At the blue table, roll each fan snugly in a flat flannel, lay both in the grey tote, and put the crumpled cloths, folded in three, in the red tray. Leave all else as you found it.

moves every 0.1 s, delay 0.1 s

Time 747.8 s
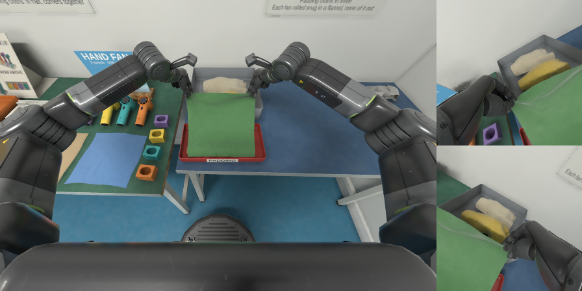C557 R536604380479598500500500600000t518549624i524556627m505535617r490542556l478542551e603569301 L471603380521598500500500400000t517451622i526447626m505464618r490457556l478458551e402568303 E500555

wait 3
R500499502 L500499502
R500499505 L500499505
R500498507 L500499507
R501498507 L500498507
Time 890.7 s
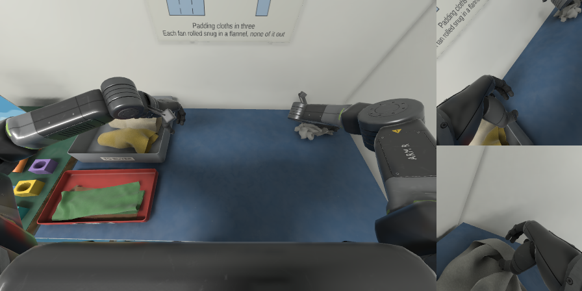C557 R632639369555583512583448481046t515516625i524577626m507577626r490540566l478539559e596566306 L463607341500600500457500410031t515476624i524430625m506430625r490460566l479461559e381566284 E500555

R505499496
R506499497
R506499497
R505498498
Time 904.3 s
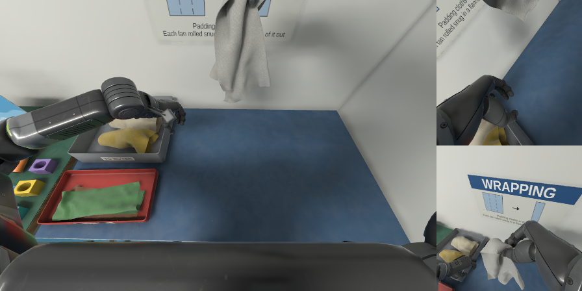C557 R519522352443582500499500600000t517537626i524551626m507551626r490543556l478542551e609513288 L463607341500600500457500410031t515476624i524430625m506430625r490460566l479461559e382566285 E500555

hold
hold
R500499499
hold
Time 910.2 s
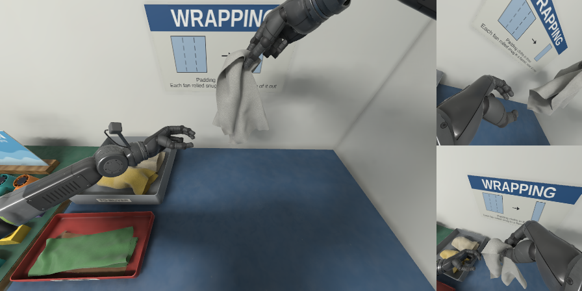C544 R519526349443582499499500600000t517537626i524551626m507550626r490543556l478542551e609517285 L478584345598518501501500400031t515476624i524430625m506430625r490460566l479461559e375581266 E500542

L507494496500497500500t500497500e503507500
L512490494499494499500t501489498i499504499m500505499r500500498l500500498e508521499
L514487493499491499500t500499500i500500501m500501500r500500499l500501500
L514485493499490499500t500492498i500504499m500504499r500500498l500500499
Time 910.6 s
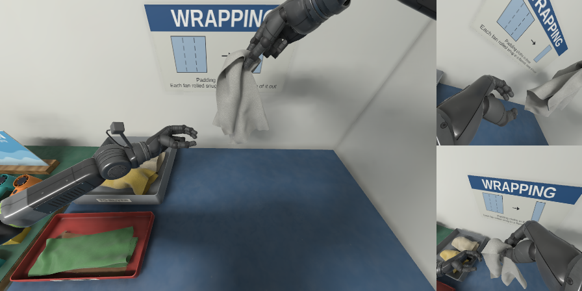C544 R519526349443582499499500600000t517537626i524551626m507550626r490543556l478542551e609517285 L481582344598517506506499400022t516470623i523433624m506433624r490460565l479461558e377584266 E500542

L513484493499490499500t499505501i501499501m500498501r500500501l500500501
L514485493499490499500
L515485493499490499500
L516485493500490499500t500503501
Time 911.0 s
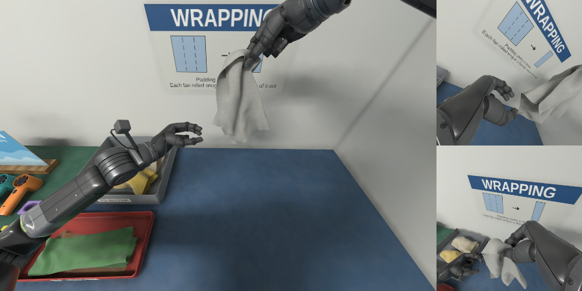C544 R519526349443582499499500600000t517537626i524551626m507550626r490543556l478542551e609517285 L486576342597516519519497402026t515473624i524432626m506432625r490460566l479461559e385598266 E500542

L516485492500491499500
L515485492499491499500
L514485492499491499500
L512488494499492499500
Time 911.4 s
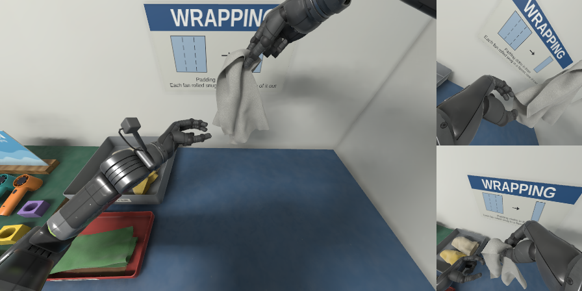C544 R519526349443582499499500600000t517537626i524551626m507550626r490543556l478542551e609517285 L492570340594515531531496405028t515475625i524432626m506432625r490460566l479461559e396607271 E500542

L510491495500494499500
L505495497500497500500
L502497498
hold
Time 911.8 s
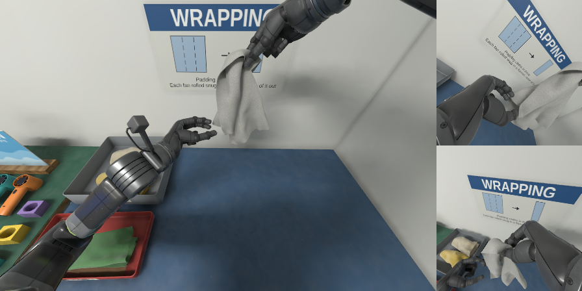C544 R519526349443582499499500600000t517537626i524551626m507550626r490543556l478542551e609517285 L494568339592515537538495408028t515475625i524432626m506432625r490460566l479461559e404611275 E500542

hold
hold
hold
hold
L499499499
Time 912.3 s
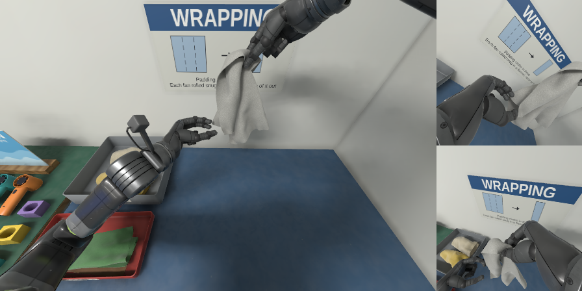C544 R519526349443582499499500600000t517537626i524551626m507550626r490543556l478542551e609517285 L495568339592515537538495408028t515475625i524432626m506432625r490460566l479461559e404611276 E500542

hold
hold
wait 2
L501499500
L503500500
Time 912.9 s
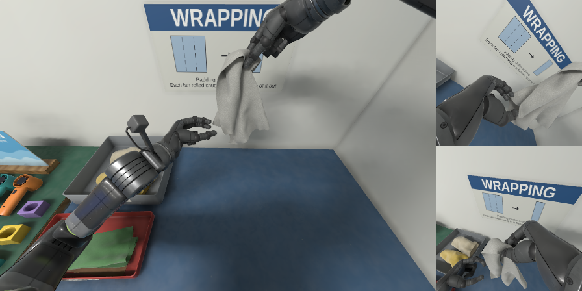C544 R519526349443582499499500600000t517537626i524551626m507550626r490543556l478542551e609517285 L494568339592515537538495408028t515475625i524432626m506432625r490460566l479461559e404610276 E500542

L507500500
L509500499
L510499499e509501507
L510499499e509501507
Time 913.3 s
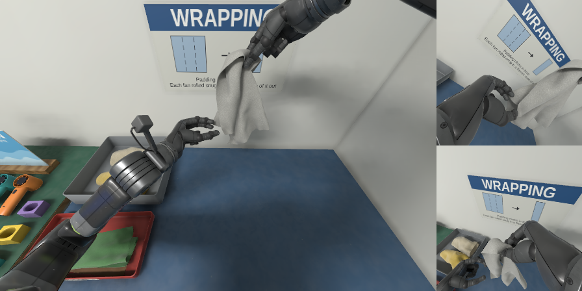C544 R519526349443582499499500600000t517537626i524551626m507550626r490543556l478542551e609517285 L497568339592515537538496408028t515475625i524432626m506432625r490460566l479461559e406611277 E500542

L510499500e510501506
L510500500e511502505
L509499500
L509500499
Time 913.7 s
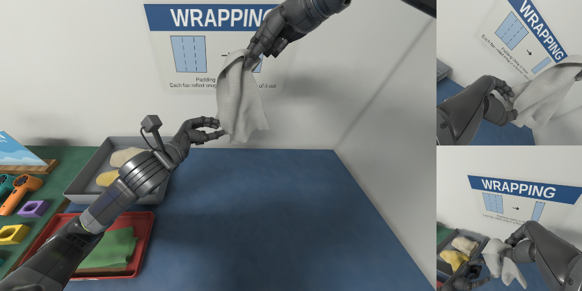C544 R519526349443582499499500600000t517537626i524551626m507551626r490543556l478542551e609517285 L501568339592515537538496408028t515475625i524432626m506432625r490460566l479461559e410612279 E500542

L510499499
L510500499
L508499499
L505500499
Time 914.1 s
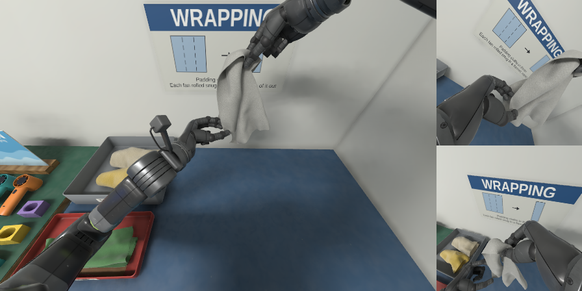C544 R519526349443582499499500600000t517537626i524551626m507551626r490543556l478542551e609517285 L504568339592515537538496408028t515475625i524432626m506432625r490460566l479461559e414613281 E500542

L502499499
hold
hold
hold
